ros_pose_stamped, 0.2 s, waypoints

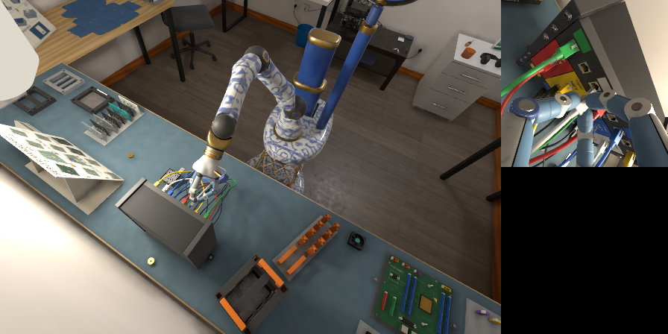R 701 -128 243, 76 0 -65, 31 -88 36, 10, tips 0 -14 145, 10 5 143, -12 8 144. Base. Camera 919 126 953, -49 -18 -85, -44 89 7
pose: {position: {x: 0.7009, y: -0.1279, z: 0.2433}, orientation: {x: 0.881, y: 0.222, z: 0.406, w: 0.104}}
gripper: {position: 0.0100}
thumb: {thumb_x: 0.0000, thumb_y: -0.0141, thumb_z: 0.1446}
index: {index_x: 0.0096, index_y: 0.0048, index_z: 0.1434}
middle: {middle_x: -0.0119, middle_y: 0.0078, middle_z: 0.1443}
base: {forward: 0.0000, left: 0.0000, turn_left: 0.000}

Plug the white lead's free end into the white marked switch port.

pose: {position: {x: 0.7099, y: -0.1284, z: 0.2367}, orientation: {x: 0.904, y: 0.230, z: 0.340, w: 0.118}}
gripper: {position: 0.0000}
thumb: {thumb_x: 0.0000, thumb_y: -0.0090, thumb_z: 0.1424}
index: {index_x: 0.0056, index_y: 0.0030, index_z: 0.1409}
middle: {middle_x: -0.0047, middle_y: 0.0026, middle_z: 0.1407}
base: {forward: -0.0002, left: -0.0002, turn_left: 0.000}
